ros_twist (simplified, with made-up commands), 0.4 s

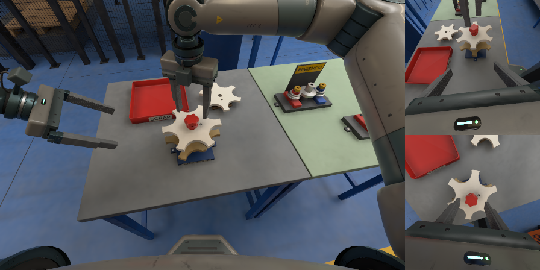R 506 33 1071, 0 0 -100, -33 -94 0, 74. L 452 268 1061, 25 -68 -69, -94 -34 0, 128. Base. Head 0 53. Camera 129 2 1448, 60 0 -80, 0 -100 0

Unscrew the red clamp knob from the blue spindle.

right_twist: {linear: {x: -0.002, y: 0.007, z: -0.102}, angular: {x: 0.00, y: 0.00, z: -0.02}}
right_gripper: {position: 0.074}
left_twist: {linear: {x: 0.000, y: 0.000, z: 0.000}, angular: {x: 0.00, y: 0.00, z: 0.00}}
left_gripper: {position: 0.128}
cmd_vel: {linear: {x: 0.000, y: 0.000}, angular: {z: 0.000}}
head: {pan: 0.00, tilt: 0.00}
